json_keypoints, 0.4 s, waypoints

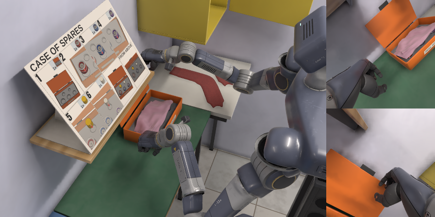R 692 -253 242, 47 4 -88, 88 0 48, 12, tips 15 28 124, 15 66 125, 6 43 74, -10 40 66, -21 39 59. L 513 61 118, 8 -6 -100, -97 22 -9, 12, tips 15 -28 124, 15 -66 125, 7 -44 74, -10 -40 66, -21 -39 59. Base. Camera 152 847 1132, 27 -69 -68, -93 -38 1
{"right": {"points": [635.4, -258.6, 347.3, 678.4, -253.4, 234.3, 706.3, -253.4, 249.4], "thumb": [15.1, 28.0, 124.0], "index": [14.8, 65.9, 125.4], "middle": [6.5, 43.4, 74.2], "ring": [-9.9, 39.9, 65.7], "little": [-21.4, 38.8, 59.2]}, "left": {"points": [503.5, 67.2, 237.5, 497.8, 64.1, 116.6, 528.5, 57.1, 119.5], "thumb": [15.2, -28.2, 124.5], "index": [15.0, -65.5, 125.3], "middle": [6.6, -44.0, 74.1], "ring": [-10.3, -39.8, 65.8], "little": [-21.4, -39.0, 59.1]}, "base": [0.0, 0.0, 0.000]}

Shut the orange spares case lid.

{"right": {"points": [671.4, -243.5, 354.8, 717.3, -243.0, 242.8, 744.7, -243.1, 258.4], "thumb": [15.1, 27.4, 124.0], "index": [14.6, 65.8, 125.4], "middle": [6.3, 43.7, 73.7], "ring": [-9.9, 40.0, 64.9], "little": [-21.1, 38.8, 59.3]}, "left": {"points": [499.9, 98.0, 237.5, 484.7, 101.6, 117.5, 515.8, 93.4, 117.6], "thumb": [14.9, -28.0, 124.5], "index": [14.7, -65.6, 125.2], "middle": [6.6, -44.1, 74.3], "ring": [-10.4, -39.8, 65.9], "little": [-21.1, -39.0, 59.1]}, "base": [-0.5, -0.2, 0.000]}
